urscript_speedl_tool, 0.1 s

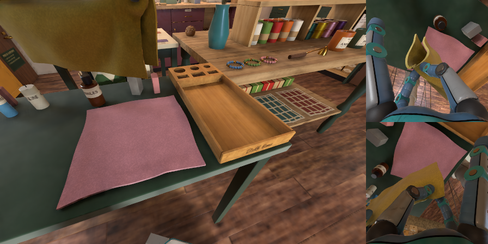R -61 1 258, -1 100 0, 0 0 -100, 1, tips 0 7 119, 83 0 119, 0 21 121, -75 0 122. L -270 0 295, 0 100 1, 1 -1 100, 2, tips 0 -6 119, 77 0 121, 0 -22 120, -79 0 121. Base. Head 13 43. Camera 248, 0 69 73, 100 0 0

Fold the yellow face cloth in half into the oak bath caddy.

speedl(in_tool([0.092, 0.006, 0.039, 0.18, 0.09, 0.26]), a=5) # right
rq_move(255) # right
set_thumb([0.000, 0.000, 0.000]) # right
set_index([0.000, 0.000, 0.000]) # right
set_middle([0.000, 0.000, 0.000]) # right
set_ring([0.000, 0.000, 0.000]) # right
speedl(in_tool([-0.100, 0.044, 0.041, -0.17, -0.09, 0.26]), a=5) # left
rq_move(255) # left
set_thumb([0.000, 0.000, 0.000]) # left
set_index([0.000, 0.000, 0.000]) # left
set_middle([0.000, 0.000, 0.000]) # left
set_ring([0.000, 0.000, 0.000]) # left
set_base([0.000, 0.000, 0.00])
set_head([0.00, 0.00])
